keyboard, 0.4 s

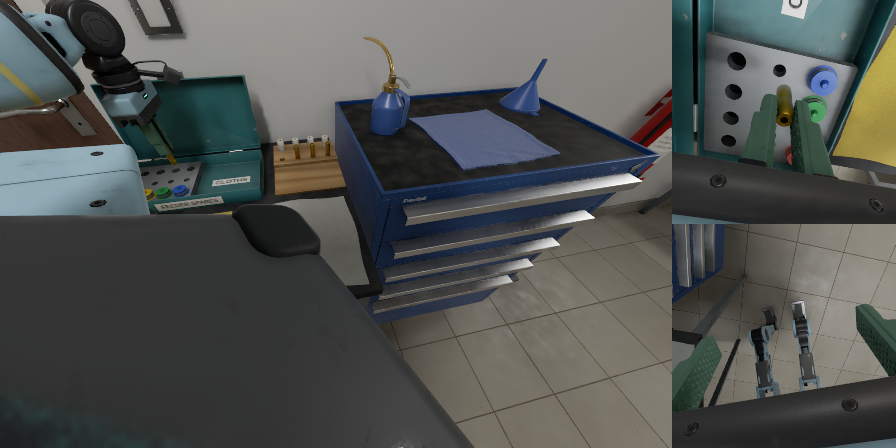R 367 48 40, 1 100 1, 58 0 -81, 110. L -397 272 474, 1 100 0, 19 0 -98, 13. Base. Head 54 49. Camera 394, 0 75 66, 100 0 0

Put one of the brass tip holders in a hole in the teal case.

L> a66 f1 s11 x4
